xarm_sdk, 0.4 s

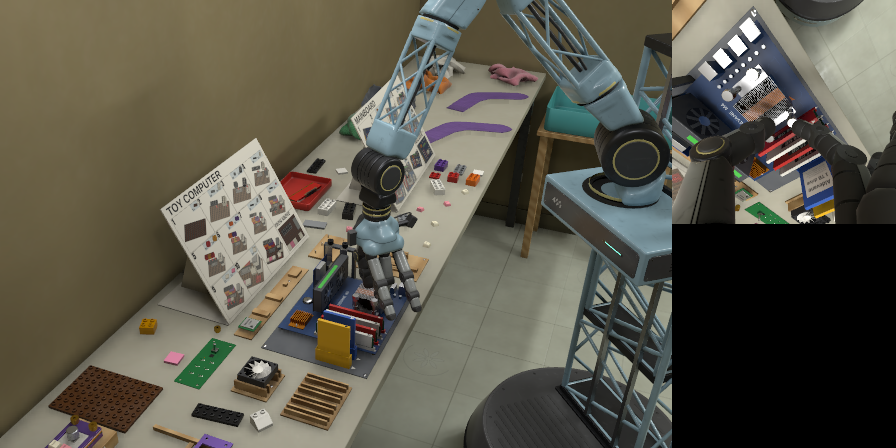R 602 -69 89, -1 1 -100, -16 99 1, 20, tips 0 -23 175, 30 125 157, 0 20 178, -30 123 159. Camera 1098 1171 1015, -27 -82 -50, -95 30 1
arm.set_servo_cartesian([602.1, -69.3, 89.3, 179.4, -0.4, -170.7])
arm.set_gripper_position(109)
arm.move_thumb(0.0, -22.8, 175.4)
arm.move_index(30.3, 124.5, 156.8)
arm.move_middle(0.0, 20.1, 177.6)
arm.move_ring(-30.3, 123.0, 158.6)

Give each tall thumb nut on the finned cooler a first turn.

arm.set_servo_cartesian([604.0, -57.5, 81.4, 180.1, -0.3, -179.9])
arm.set_gripper_position(111)
arm.move_thumb(0.0, -23.0, 175.4)
arm.move_index(30.3, 124.2, 157.2)
arm.move_middle(0.0, 20.0, 177.8)
arm.move_ring(-30.3, 125.3, 156.3)
